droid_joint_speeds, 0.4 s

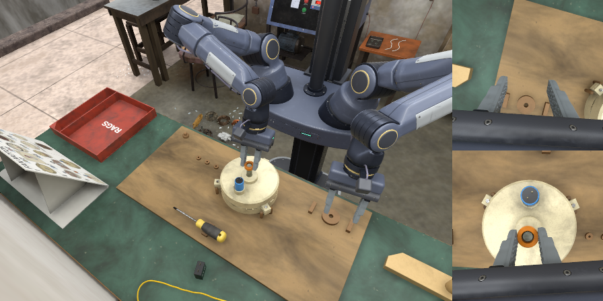R joints 9 53 58 105 103 -70 74, 462 -7 1010, 28 4 -96, 13 -99 0, 28. L joints 52 36 69 106 110 -63 51, 500 274 1044, 32 5 -95, 16 -99 1, 56. Torso joints 577. Base. Camera 917 270 1673, -52 -41 -75, -56 83 -7

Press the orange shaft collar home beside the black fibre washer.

[-0.01, 0.11, -0.14, 0.07, -0.18, 0.13, 0.13, 1.00, 0.00, 0.00, 0.00, 0.00, 0.00, 0.00, 0.00, 0.49, 0.000, 0.000, 0.000, 0.000]
